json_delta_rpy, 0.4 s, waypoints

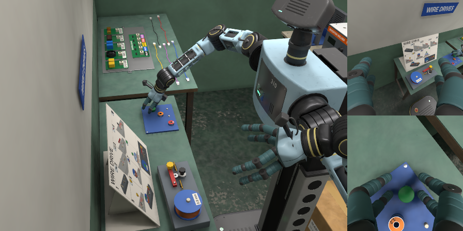R 463 -518 32, 35 -25 -91, -58 -81 0, 46, tips 18 -31 131, 19 31 132, -19 31 131, -19 -31 131. L 328 331 511, 74 -44 -51, -45 -89 10, 112, tips 19 66 131, 19 -66 131, -19 -66 131, -19 66 131. Base. Camera 596 837 1056, -15 -77 -62, -98 18 1

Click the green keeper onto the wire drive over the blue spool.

{"right": {"position": {"x": -1.2, "y": -2.5, "z": 0.0}, "thumb": {"thumb_x": 0.0, "thumb_y": -0.2, "thumb_z": 0.0}, "index": {"index_x": 0.0, "index_y": 0.4, "index_z": 0.1}, "middle": {"middle_x": 0.0, "middle_y": 0.3, "middle_z": 0.4}, "ring": {"ring_x": 0.0, "ring_y": 0.5, "ring_z": 0.3}}, "left": {"position": {"x": 0.1, "y": -0.2, "z": 0.0}, "rotation": {"roll": 0.0, "pitch": -0.1, "yaw": 0.0}}, "base": {"forward": 0.0, "left": -0.2, "turn_left": 0.0}}
